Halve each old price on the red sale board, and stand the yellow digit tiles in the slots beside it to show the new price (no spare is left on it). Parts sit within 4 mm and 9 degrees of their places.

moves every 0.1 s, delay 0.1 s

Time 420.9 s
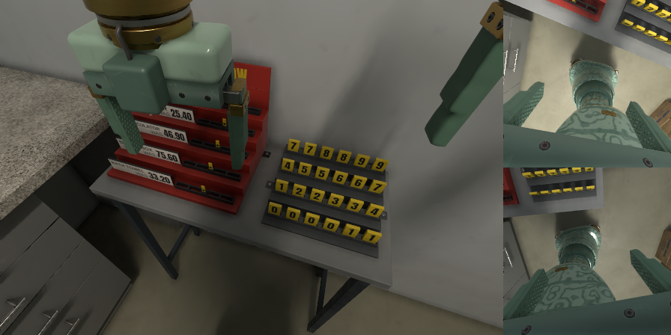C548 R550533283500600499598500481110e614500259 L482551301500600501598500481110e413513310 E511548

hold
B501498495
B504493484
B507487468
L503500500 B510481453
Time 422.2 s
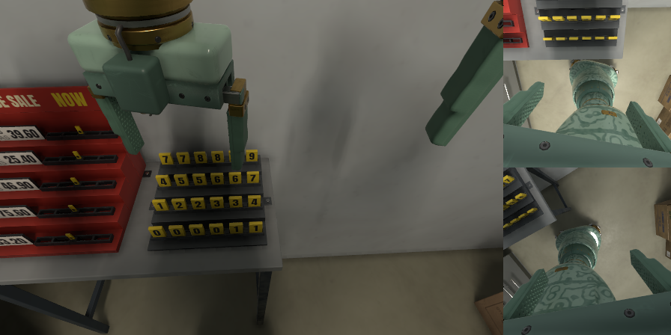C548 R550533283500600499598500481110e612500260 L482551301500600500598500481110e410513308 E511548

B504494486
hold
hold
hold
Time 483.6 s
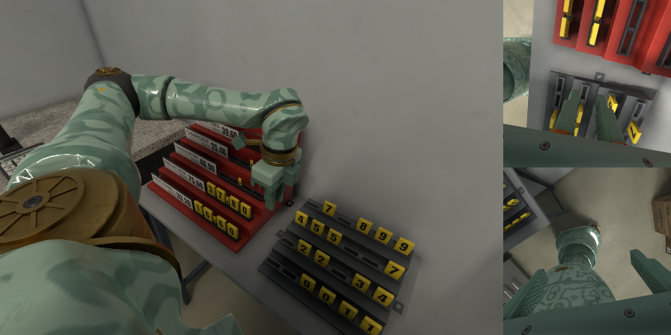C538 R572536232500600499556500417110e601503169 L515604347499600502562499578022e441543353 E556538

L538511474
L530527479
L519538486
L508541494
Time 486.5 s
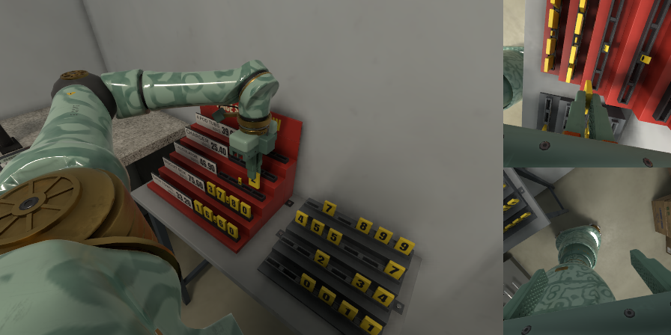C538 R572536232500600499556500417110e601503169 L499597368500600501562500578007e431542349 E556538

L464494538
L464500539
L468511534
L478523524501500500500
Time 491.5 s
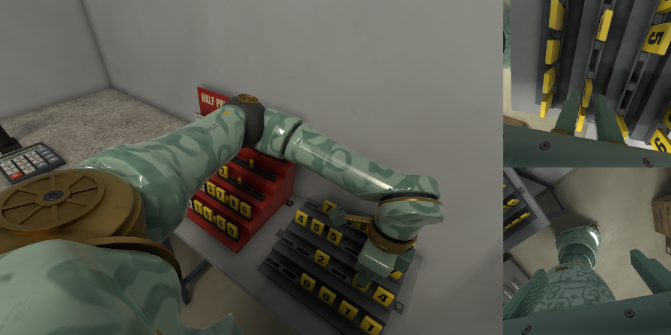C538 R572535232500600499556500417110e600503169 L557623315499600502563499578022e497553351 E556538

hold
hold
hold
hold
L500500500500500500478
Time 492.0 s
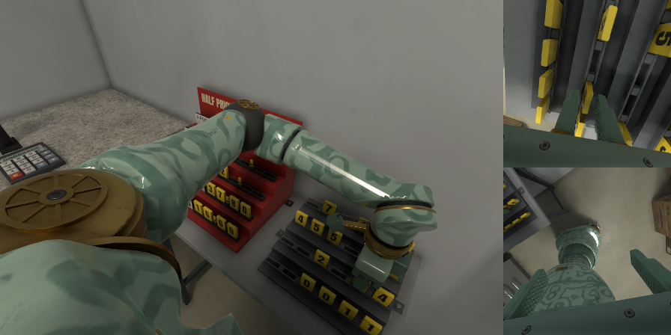C538 R572535232500600499556500417110e601503169 L557625315500600502562499578022e497555350 E556538

hold
hold
L499499500
L499498500
L499491500
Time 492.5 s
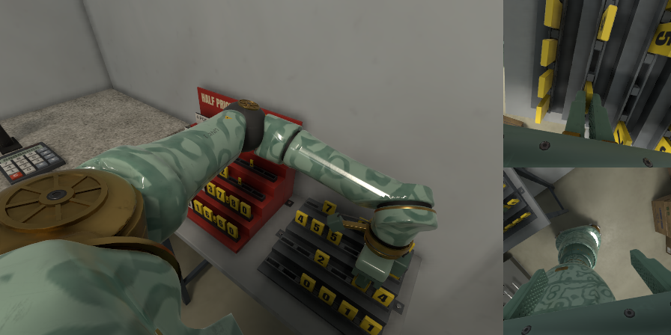C538 R572535232500600499556500417110e600503169 L557625315500600502562499578007e496555350 E556538

L499482501
L494472506
L486467513
L476470523
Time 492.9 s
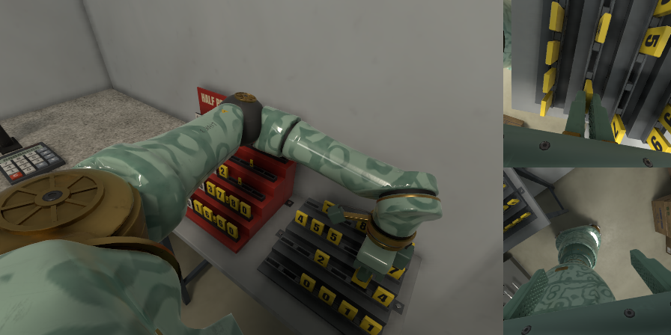C538 R572535232500600499556500417110e600503169 L556618316500600502562499578007e495551352 E556538

L467477531
L463481535
L463481537
L463482536
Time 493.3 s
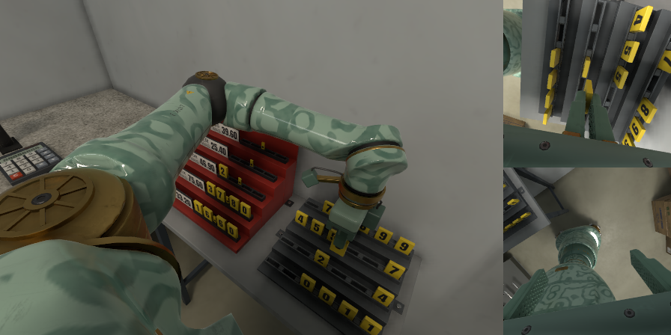C538 R572535232500600499556500417110e601503169 L543607328500600501562499578007e478544357 E556538

L462482536500501501500
L463482536
L463481536
L463481536
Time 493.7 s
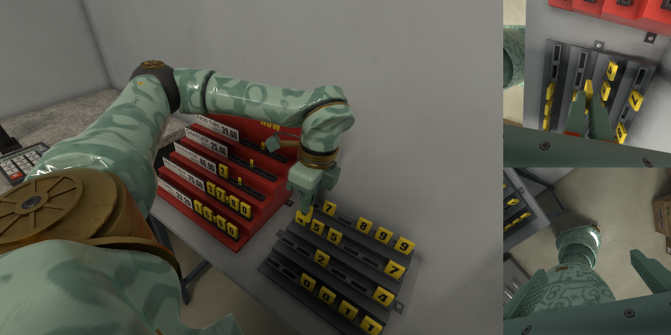C538 R572535232500600499556500417110e601503169 L527599344500600501563499578007e457540357 E556538

L463482535
L463482536
L463482537
L463481537
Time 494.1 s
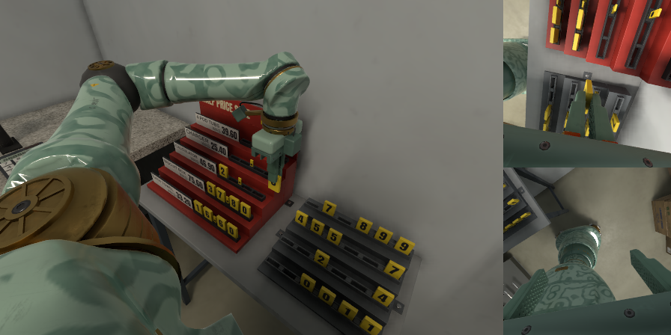C538 R572535232500600499556500417110e601503169 L511591359500600501563500578007e440540353 E556538

L463482537
L463487537
L464497536
L472518528
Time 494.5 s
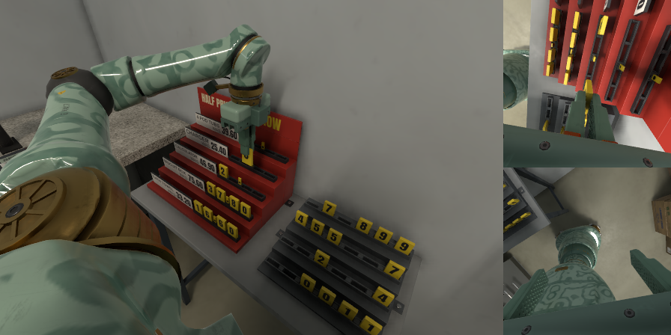C538 R572535232500600499556500417110e601503169 L495584374499600500563500578007e429541348 E556538

L483538518501500500500
L492544510
L497540503
L500531500
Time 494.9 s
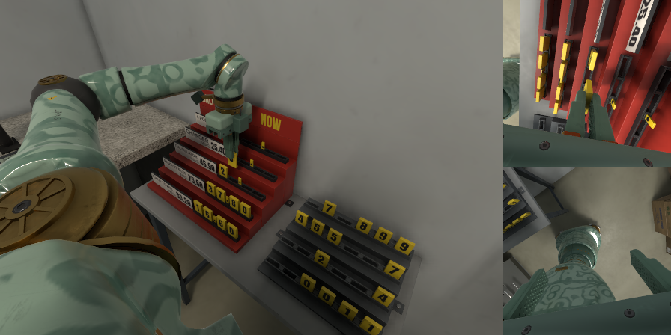C538 R572535232500600499556500417110e601503169 L486597383499600500563500578007e425543346 E556538

L500520500
L500509500
hold
hold
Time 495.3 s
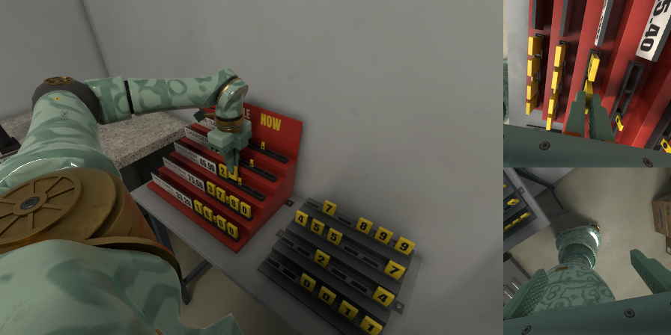C538 R572535232500600499556500417110e601503169 L486607383499600501563500578007e425544346 E556538

hold
L500505500
L500509500501499501500
L500510499
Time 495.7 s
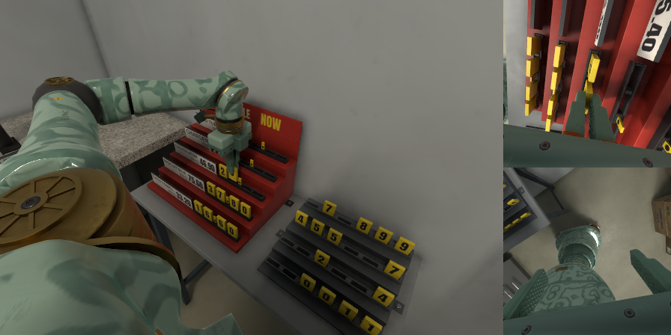C538 R572535232500600499556500417110e601503169 L486608383499600501563500578007e425544346 E556538

L500509499
hold
L500501500
L500500500
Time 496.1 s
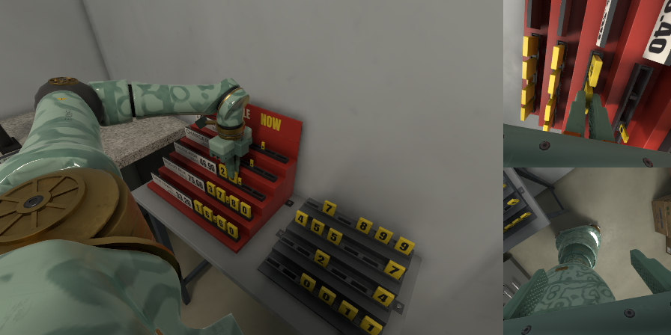C538 R572535232500600499556500417110e601503169 L486611383498600502562500578007e426544346 E556538

hold
hold
hold
L500500500500500500515
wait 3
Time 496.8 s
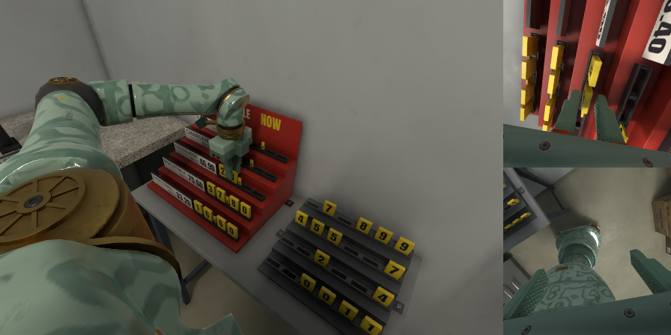C538 R572535232500600499556500417110e601503169 L486611383498600502562500578022e426544346 E556538

L499495499
L500486499
L503476498
L507467495
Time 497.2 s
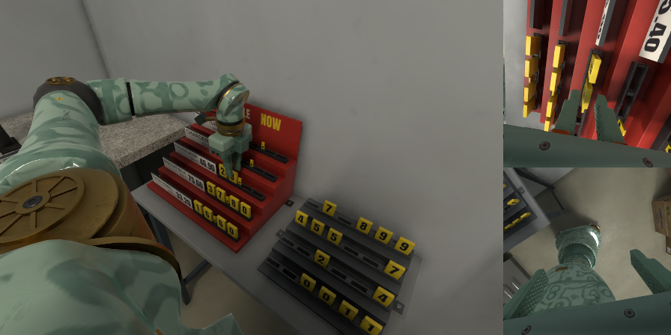C538 R572535232500600499556500417110e601503169 L486607383498600502562499578022e425544346 E556538

L517469488
L531480479
L540493474
L543499472499501500500e529492514
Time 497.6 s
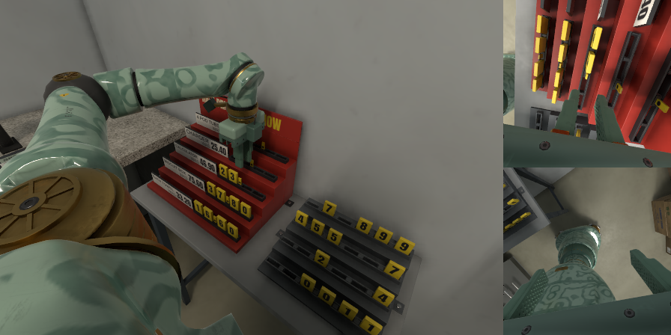C538 R572535232500600499556500417110e601503169 L496597376499600502562499578022e429543348 E556538

L543502472e531491514
L542502472e534492512
L542504472
L542506472
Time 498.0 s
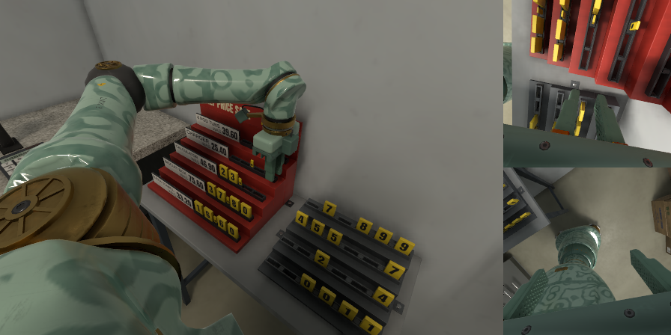C538 R572536232500600499556500417110e601503169 L515598365498600502563500578022e443540354 E556538

L537516474
L529529480
L519539487499499499500
L509541494
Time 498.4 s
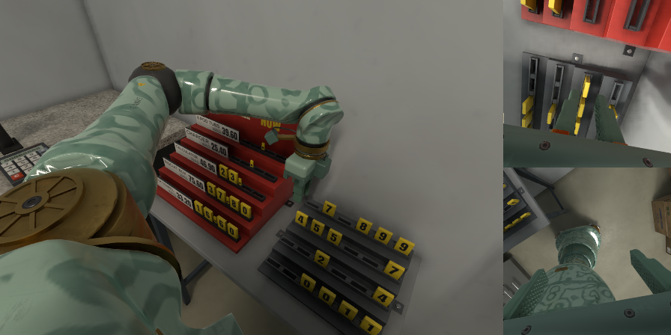C538 R572536232500600499556500417110e601503169 L530607355498600502563500578022e458541357 E556538

L502535498
L499525500
L499514501
L499506500
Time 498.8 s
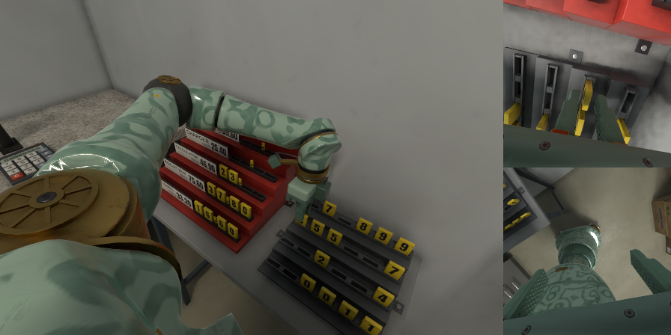C538 R572536232500600499556500417110e601503169 L531621354499600501562500578022e462547357 E556538

L500501500
hold
hold
L499499500500500500478
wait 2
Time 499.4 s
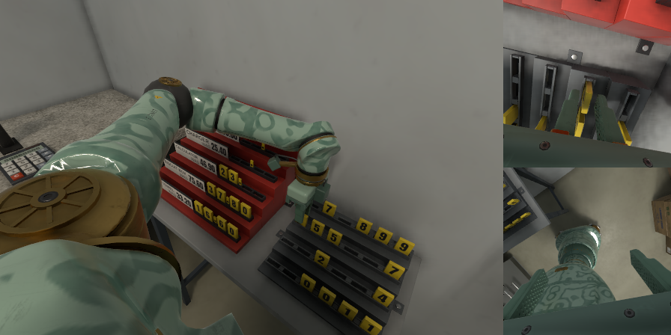C538 R572536232500600499556500417110e601503169 L531622354499600501562500578021e462548357 E556538

hold
L500495500
L500487500
L496477502
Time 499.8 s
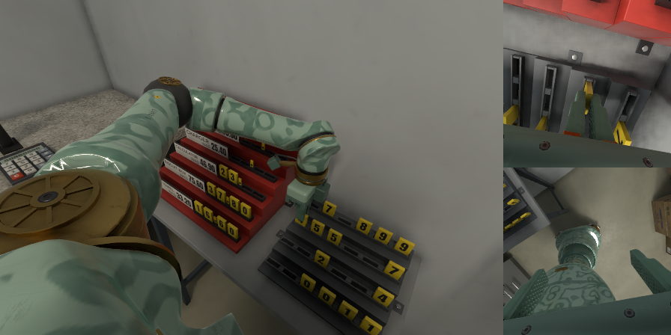C538 R572536232500600499556500417110e601503169 L531621354499600501562500578007e462547357 E556538

L489468506
L479466512
L467472519
L460477524
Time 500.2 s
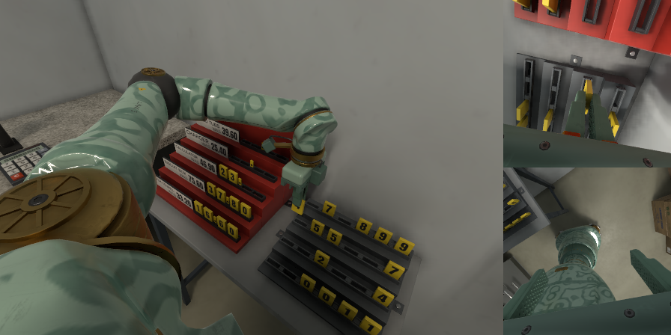C538 R572536232500600499556500417110e601503169 L526609357500600501562499578007e456543357 E556538

L457479526
L457481526500501501500
L456483526
L462495523
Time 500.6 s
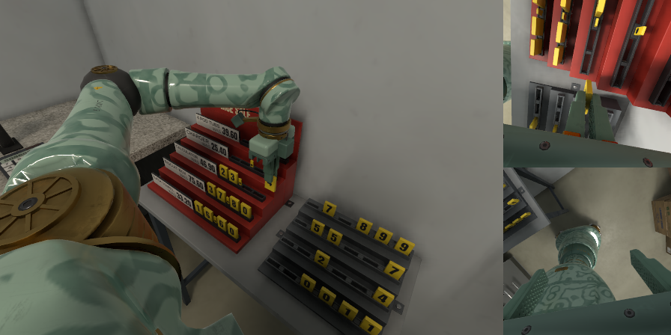C538 R572536232500600499556500417110e601503169 L509600368500600501562500578007e439542353 E556538

L473515517
L485525510
L494523504
L499514501
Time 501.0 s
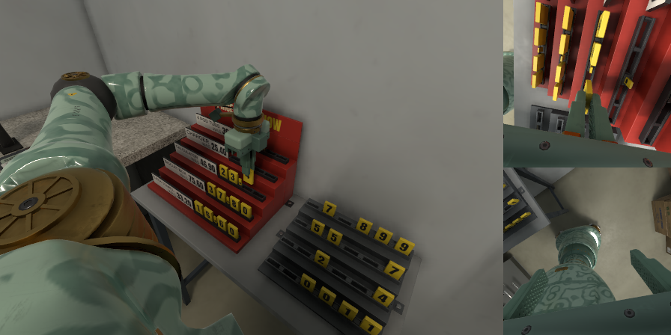C538 R572536232500600499556500417110e601503169 L497604375499600500563501578007e431543349 E556538

L500505499501500499500
hold
hold
hold
